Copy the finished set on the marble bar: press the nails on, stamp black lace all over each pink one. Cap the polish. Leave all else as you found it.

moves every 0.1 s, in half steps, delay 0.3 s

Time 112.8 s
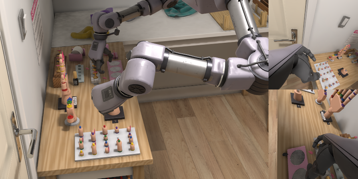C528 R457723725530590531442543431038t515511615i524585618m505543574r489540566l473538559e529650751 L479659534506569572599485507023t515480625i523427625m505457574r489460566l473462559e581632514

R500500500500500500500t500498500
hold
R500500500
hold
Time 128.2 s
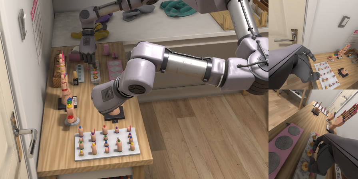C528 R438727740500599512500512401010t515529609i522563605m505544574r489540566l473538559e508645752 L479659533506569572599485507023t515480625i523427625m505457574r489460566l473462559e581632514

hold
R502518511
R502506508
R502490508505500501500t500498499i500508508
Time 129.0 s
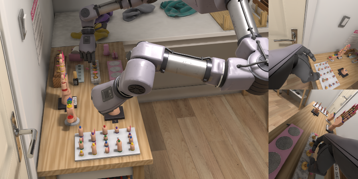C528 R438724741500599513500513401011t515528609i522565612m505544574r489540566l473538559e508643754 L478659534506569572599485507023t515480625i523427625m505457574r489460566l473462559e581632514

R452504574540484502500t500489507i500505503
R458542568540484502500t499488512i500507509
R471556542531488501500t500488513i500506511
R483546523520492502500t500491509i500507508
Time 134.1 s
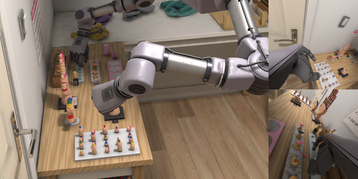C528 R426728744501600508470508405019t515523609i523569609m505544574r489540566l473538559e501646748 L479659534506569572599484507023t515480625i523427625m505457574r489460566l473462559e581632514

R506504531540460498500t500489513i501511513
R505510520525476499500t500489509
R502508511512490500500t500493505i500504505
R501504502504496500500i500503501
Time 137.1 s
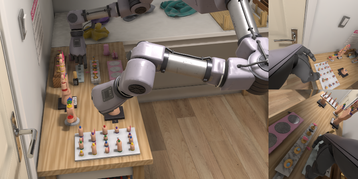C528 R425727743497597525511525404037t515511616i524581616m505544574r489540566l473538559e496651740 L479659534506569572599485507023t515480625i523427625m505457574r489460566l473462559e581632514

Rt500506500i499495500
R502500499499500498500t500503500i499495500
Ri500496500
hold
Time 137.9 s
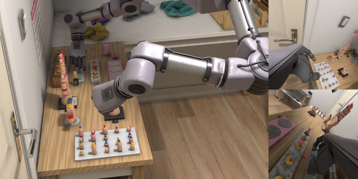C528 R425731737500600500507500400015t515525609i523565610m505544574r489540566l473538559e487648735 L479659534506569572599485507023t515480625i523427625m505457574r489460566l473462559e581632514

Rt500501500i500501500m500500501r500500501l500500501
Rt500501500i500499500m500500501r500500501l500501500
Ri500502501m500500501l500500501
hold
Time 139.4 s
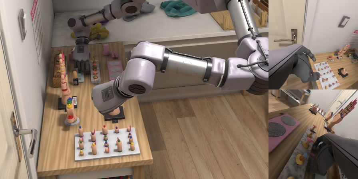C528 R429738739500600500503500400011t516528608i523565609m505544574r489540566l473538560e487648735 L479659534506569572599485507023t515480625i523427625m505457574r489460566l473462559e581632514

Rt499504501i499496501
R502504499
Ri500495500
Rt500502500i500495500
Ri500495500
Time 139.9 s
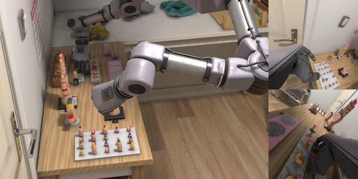C528 R428738739500600500503500400009t516530608i522564609m505544574r489540566l473538560e486648734 L479659534506569572599485507023t515480625i523427625m505457574r489460566l473462559e581632514

Rt500502500i500496500
Rt500502501i500496501
Rt500503501i500496501
Rt500499500i500499500
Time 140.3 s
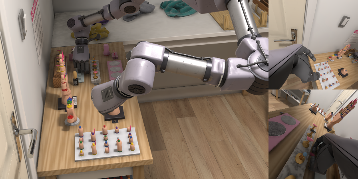C528 R428738739500600500503500400003t516533608i522558609m505544574r489540566l473538560e486648734 L479659534506569572599485507023t515480625i523427625m505457574r489460566l473462559e581632514

Rt500502499i500498498m500500498r500500498l500500498
Rt501505497i500495496m500500497r500500497
Rm500500497l500500497
Rt501506498i500494497m500500497r500500497
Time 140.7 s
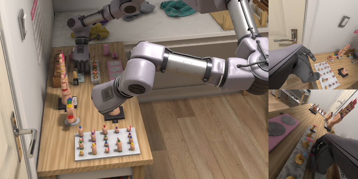C528 R428737739500600500503500400001t516534608i522555610m505544574r489540566l473538560e486648734 L479659534506569572599485507023t515480625i523427625m505457574r489460566l473462559e581632514

Rm500500497r500500497l500500498
Rm500500497l500500498
Rm500500497r500500497l500500498
R502502499
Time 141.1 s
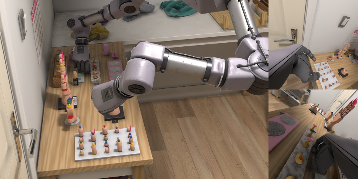C528 R428738739500600500503500400001t516534607i522556609m505544571r489540563l473538557e486648734 L479659534506569572599485507023t515480625i523427625m505457574r489460566l473462559e581632514

R503492501m500500497r500501497l500501498
R502482499500504500500
R498468497498522501500t501507497m500500497r500501498l500501498
R495462491495542503500
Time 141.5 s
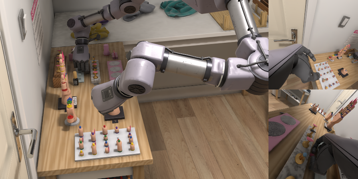C528 R428738739500600500503500400001t516534607i522556609m505544567r489540559l473538555e486648734 L479659534506569572599485507023t515480625i523427625m505457574r489460566l473462559e581632514

R496458484491564505500t500503500i500497500m500501498r500501499l500501498
R494460478490580506500t499498503i500503504m500500510r500499509l500499507
R499476482490554503500t499501503i500499503
R499490491t500503502
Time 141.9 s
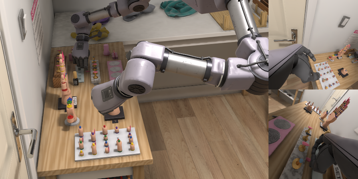C528 R428732738499600499488499401000t516539606i521551606m505544564r488541557l473539553e497648743 L479659534506569572599485507023t515480625i523427625m505457574r489460566l473462559e581632514

R495498496498504501500t500505500
Rt500502499i500498499
Rt501503498i500496498m500500498r500500498l500500498
R499504503500496500500t501502498i500497498
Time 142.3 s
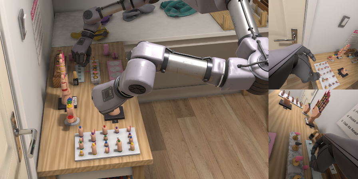C528 R427727735496600495453494412000t515539609i521551610m505544573r489540565l473538559e510644754 L479659534506569572599484507023t515480625i523427625m505457574r489460566l473462559e581632514

R501512509503482498500t500498499i500502499m500500499r500500499l500500499
R501524518505464497500t500492500i501510500m500500501r500500501l500500501
R502536527508446498500t500488501i501514500m500500502r500500502
R500542528509440495500t500490501
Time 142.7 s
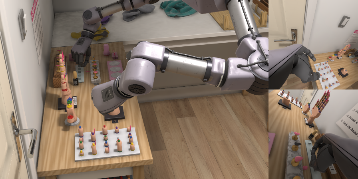C528 R427727735496600495453494412000t515540609i521550610m505544572r489540564l473538558e510644753 L479659534506569572599484507023t515480625i523427625m505457574r489460566l473462559e581632514

R502540515505460497500t500495500l500500501
R501532502502484496500
R504520502
R500506500502500499500
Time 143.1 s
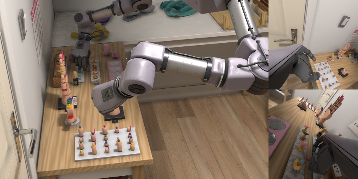C528 R428734740499600499485499401008t515530609i522563609m505544574r489540566l473538559e495648742 L479659534506569572599484507023t515480625i523427625m505457574r489460566l473462559e581632514

hold
Rt500502501i500499501
Rt500505501i500496501
hold
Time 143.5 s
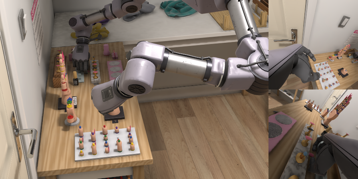C528 R428738740500600500492500400010t516529608i522564609m505544574r489540566l473538560e488648736 L479659534506569572599485507023t515480625i523427625m505457574r489460566l473462559e581632514

Ri500495500
R503504501i500495500
Rt500501500
Rt500502500i500496500
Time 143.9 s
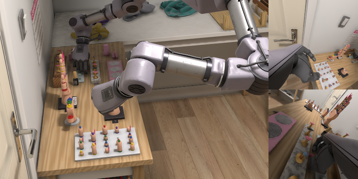C528 R427738740500600500492500400005t516533608i522561609m505544574r489540566l473538560e488648736 L479659534506569572599485507023t515480625i523427625m505457574r489460566l473462559e581632514

Rt500502501i500496501
Rt500499500i500499500
Rt500502499i500498499m500500499r500500499l500500499
Rt501505498i500496497m500500497r500500497l500500497
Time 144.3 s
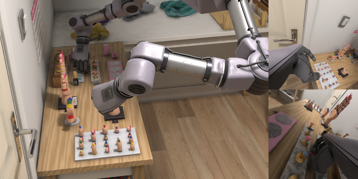C528 R428738741500600500492500400001t516534608i522557609m505544574r489540566l473538560e488648736 L479659534506569572599485507023t515480625i523427625m505457574r489460566l473462559e581632514

Rt501506498i500495497
Rt501507498i500494497m500500497r500500497
Rm500500497r500500497l500500498
Rm500500497l500500498
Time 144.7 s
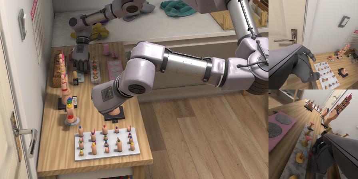C528 R428738740500600500492500400001t516534608i522556609m505544572r489540564l473538558e488648736 L479659534506569572599485507023t515480625i523427625m505457574r489460566l473462559e581632514

Rm500500497r500500497l500500498
Rm500500497r500501497l500500498
R502502499
R501490502m500500497r500501497l500501498
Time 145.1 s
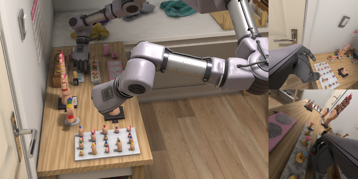C528 R428738740500600500492500400000t516535608i522556609m505544569r489540561l473538555e488648736 L479659534506569572599485507023t515480625i523427625m505457574r489460566l473462559e581632514

R501478502500506500500
R504464507501528502500
R505456509501552502500m500501498r500501499l500501498
R509454511500574500500
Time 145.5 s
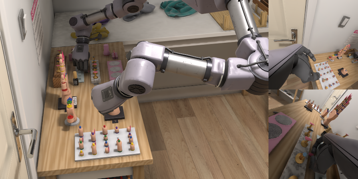C528 R428736740500600500491500400000t516535609i522556609m505544565r488541557l473538553e489648737 L479659533506569572599485507023t515480625i523427625m505457574r489460566l473462559e581632514

R508454509498586501500
R508460507497584502500
R508466507497574502500
R504468507498566501500
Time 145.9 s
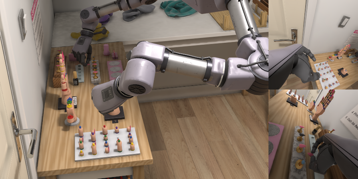C528 R429727743501600502452502412001t516535609i522556609m505545563r488542556l472539551e506644752 L479659534506569572599485507023t515480625i523427625m505457574r489460566l473462559e581632514

R503470505499562503500
R505472504499562503500
R506476503498562501500
R507474508500566500500
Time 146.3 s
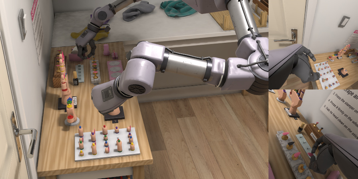C528 R430720745501600501414501449001t516535609i522556609m505545563r488542556l472539551e519633764 L479659534506569572599485507023t515480625i523427625m505457574r489460566l473462559e581632514

R506472510501572502500
R509476520501580502500
R518486531501588502500
R523498540501592502500
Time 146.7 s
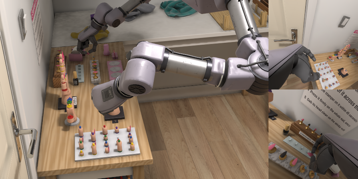C528 R431714746501600500400501492001t516535609i522556609m505545563r488542556l472539551e527632766 L479659534506569572599485507023t515480625i523427625m505457574r489460566l473462559e581632514

R524510542500594500500
R522520538500594500500
R517526529502596499500
R515530522502596499500
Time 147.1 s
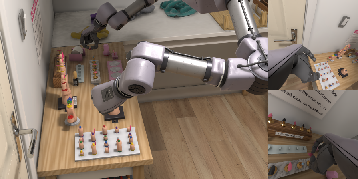C528 R435712753500600500415500553001t516535609i522556609m505545563r488542556l472539551e531635764 L479659534506569572599484507023t515480625i523427625m505457574r489460566l473462559e581632514

R514534517499594498500
R513536515501580497500
R509532511501552497500
R505524504501530497500
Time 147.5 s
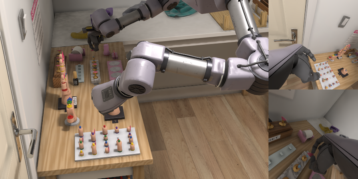C528 R438717759499600500469500595001t516535609i522556609m505545563r488542556l472539551e528651750 L479659533506569572599485507023t515480625i523427625m505457574r489460566l473462559e581632514

hold
hold
R500502500500500500500
hold
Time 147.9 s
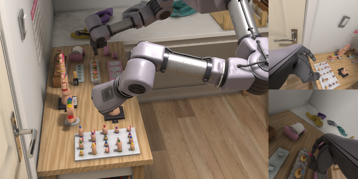C528 R440723761500600500502500600001t516535609i522556609m505545563r488542556l472539551e521658740 L479659534506569572599484507023t515480625i523427625m505457574r489460566l473462559e581632514

R500500500
hold
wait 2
R495510499500504500500
R489520497500508500500
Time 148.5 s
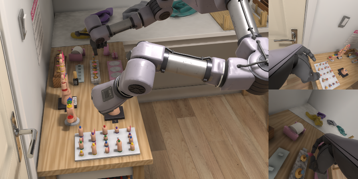C528 R440723761500600500503500600001t516535609i522556609m505545563r488542556l472539551e520659739 L479659534506569572599485507023t515480625i523427625m505457574r489460566l473462559e581632514

R491518496
R496510498t501505497i500496498l500501500
Rt500500499i500501501m500500502r500500501l500500501
Rt499494502i501507503m500499505r500499505l500499504
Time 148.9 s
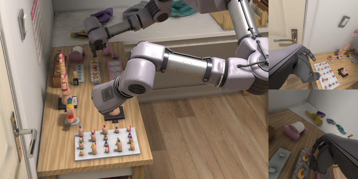C528 R439725760500600500506500600001t516535609i522556609m505545563r488542556l472539551e519660737 L479659533506569572599485507023t515480625i523427625m505457574r489460566l473462559e581632514

Rt499491502i501510502m500498507r500497506l500499504
Rt500492502i501509502m500500506r500498506l500499504
Rt500491501i501510501m500500505r500499505l500499504
Rt500496501i501505501m500500504l500499504
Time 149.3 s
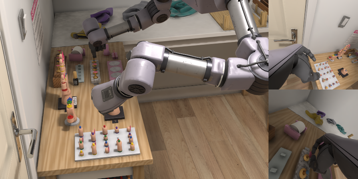C528 R438726760500600500506500600000t516536607i522555608m505544566r488542559l473539553e518661736 L479659534506569572599485507023t515480625i523427625m505457574r489460566l473462559e581632514

R500500500t500499500i500502500r500500502
Rm500500502r500500501
Rr500500501l500500501
hold
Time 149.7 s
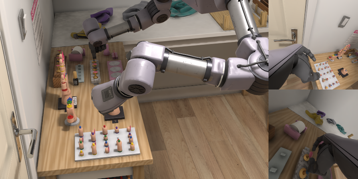C528 R438726760500600500506500600012t516528609i523565610m505543573r489540565l473538559e518661736 L479659534506569572599485507023t515480625i523427625m505457574r489460566l473462559e581632514

hold
Rt500498500i500502500
Rt500496500i501503500
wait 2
R500498500t500502500i500498500
R500492500500498500500t500502500i500498500
R498486501500494500500t500504499i500496499m500500498r500500499l500500499
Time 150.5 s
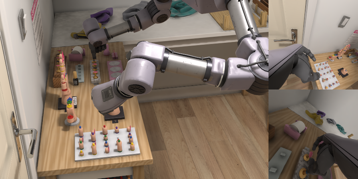C528 R439726760500600500506500600016t516525608i523568610m505544574r489540566l473538559e518661736 L479659534506569572599485507023t515480625i523427625m505457574r489460566l473462559e581632514

R498490501500482500500t500502500i500498500m500500501r500500501l500499500
R498496501500468500500t500501500i500498500m500500501r500500501
R500500500500460500500t500503499i500497499m500500499r500500499l500500499
R498498501500460500500t499500500i500501500m500500501r500501500l500501500
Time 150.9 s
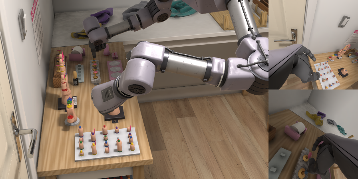C528 R438724760500600500503500600012t516528608i523565609m505544573r489540565l473538559e519660737 L479659534506569572599485507023t515480625i523427625m505457574r489460566l473462559e581632514

R498498501500460500500i500501500m500500501r500501500
R497500499498460501500t500499501i500502501m500500501r500500501l500500501
R498500501498460501500
R498500501500460500500
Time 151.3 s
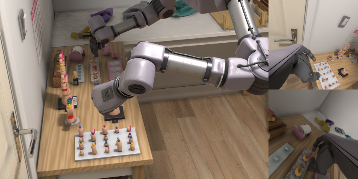C528 R438724760500600500475500597009t515529608i522563609m505544574r489540566l473538559e524658742 L479659534506569572599484507023t515480625i523427625m505457574r489460566l473462559e581632514

R498500501500460500500
R497502499500460500500
R498500501498460501500
R498500501498462501500
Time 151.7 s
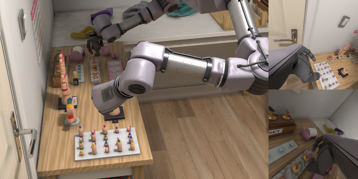C528 R438724760500600500448500585011t516529609i522565610m505544574r489540566l473538560e529653748 L479659534506569572599485507023t515480625i523427625m505457574r489460566l473462559e581632514

R498500501500460500500
R498500501500460500500
R498500501498460501500
R498500501498460501500
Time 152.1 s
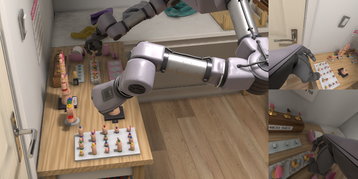C528 R437724761500600500425500567011t516529609i522565610m505544574r489540566l473538560e532648754 L479659534506569572599484507023t515480625i523427625m505457574r489460566l473462559e581632514

R498502501500464500500
R498504501500470500500
R498508501500482500500
R500512500
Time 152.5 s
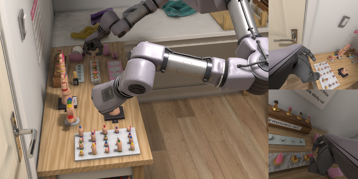C528 R437724761500600500409500542011t516529609i522565610m505544574r489540566l473538560e533641759 L479659534506569572599485507023t515480625i523427625m505457574r489460566l473462559e581632514

R499510498
hold
hold
Rt500502500i500498500
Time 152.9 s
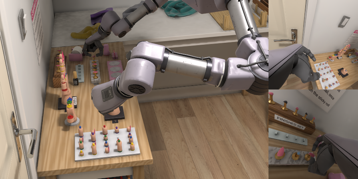C528 R437726761500600500405500531011t516529609i522565610m505544574r489540566l473538560e533641760 L479659534506569572599485507023t515480625i523427625m505457574r489460566l473462559e581632514

Rt500506500i500495500
hold
Ri500495500
Ri500495500
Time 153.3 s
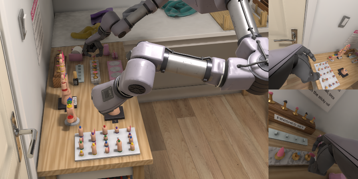C528 R436726761500600500405500532009t516529609i522564610m505544574r489540566l473538560e533641759 L479659534506569572599485507023t515480625i523427625m505457574r489460566l473462559e581632514

Rt500501500i500495500
Rt500502500i500495500
Rt500503500i500499500
Rt500500499i500499499
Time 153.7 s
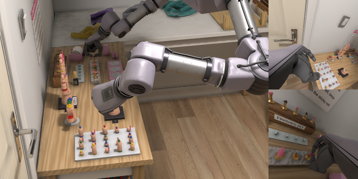C528 R436726761500600500405500532001t516535609i522557610m505544574r489540566l473538560e533641759 L479659534506569572599485507023t515480625i523427625m505457574r489460566l473462559e581632514

R503502501t501502498i500497498m500500499r500500499l500500499
Rt501503497i500495497m500500497r500500497l500500498
Rl500500497
Rt500503499m500500497r500500497
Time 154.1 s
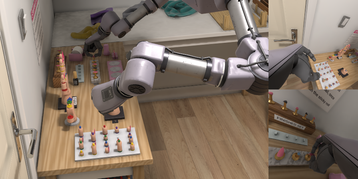C528 R436726761500600500405500532000t515535609i522556610m505544574r489540566l473538560e533641759 L479659534506569572599485507023t515480625i523427625m505457574r489460566l473462559e581632514

Rm500500497r500500497l500500498
Rm500500497l500501498
R503500501m500500497r500501498
R503490501
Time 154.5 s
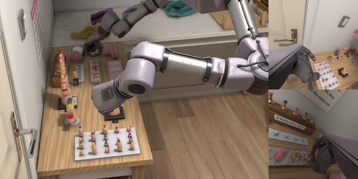C528 R436726761500600500405500532000t516536607i522555609m505544571r489540563l473538557e533641759 L479659533506569572599485507023t515480625i523427625m505457574r489460566l473462559e581632514

R503480501500504500500
R503476501500522500500
R502480499500546500500
R503488498500570500500
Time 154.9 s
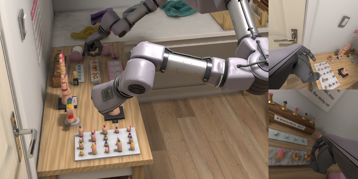C528 R437725761500600500405500532000t515536608i522555609m505544568r488541560l473539555e533640760 L479659533506569572599485507023t515480625i523427625m505457574r489460566l473462559e581632514

R506496499500584500500
R508498498500592500500
R508500498500592500500
R507500500502588499500
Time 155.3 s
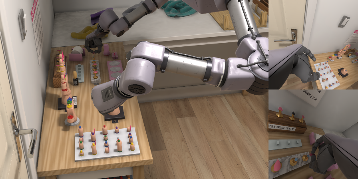C528 R438721761500600500424500565000t515536608i522555609m505544568r488541560l473539555e533642759 L479659534506569572599485507023t515480625i523427625m505457574r489460566l473462559e581632514

R506502499502580499500
R503506498502558499500
R502510499502534499500
R502508499499516498500
